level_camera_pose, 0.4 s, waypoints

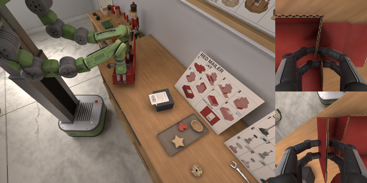R -129 781 631, 0 99 -14, 1 14 99, 0, tips 19 -8 129, 18 7 131, -18 8 130, -18 -8 129. L -117 841 915, 1 100 -1, 5 1 100, 0, tips 20 -6 131, 18 -20 138, -18 -7 129, -18 9 128. Base. Camera 870, -3 82 57, 100 4 0
R468695408500599486501514599000t500500500i500500500m500500500r500500500 L471710479501600499505501600000t500500500i500500500m500500500r500500500 B500500500

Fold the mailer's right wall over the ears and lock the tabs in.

R468692417499598481501519598000t500507495i500485489m500486489r500513492 L469715478499600500505500600000t499486489i500522492m500524482r500475484
